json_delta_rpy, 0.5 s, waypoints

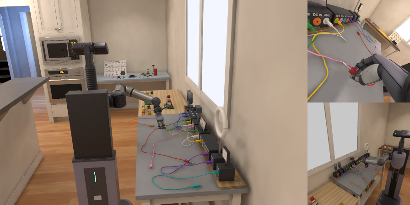R 169 -461 875, -1 -20 -98, -100 6 0, 8, tips 13 28 104, 19 49 105, 4 49 105, -11 45 102. Base. Camera -1510 -333 1582, 96 -4 -29, -5 -100 -4

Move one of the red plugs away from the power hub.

{"arm": {"position": {"x": 44.5, "y": 80.6, "z": -42.9}, "rotation": {"roll": 0.3, "pitch": -0.2, "yaw": 6.4}, "grip": 0.00, "thumb": {"thumb_x": 1.8, "thumb_y": 22.4, "thumb_z": -9.2}, "index": {"index_x": -1.8, "index_y": -14.3, "index_z": -5.9}, "middle": {"middle_x": 0.2, "middle_y": -5.5, "middle_z": -2.6}, "ring": {"ring_x": 0.4, "ring_y": -2.6, "ring_z": -1.1}}, "base": {"forward": -0.5, "left": 0.0, "turn_left": 0.0}}
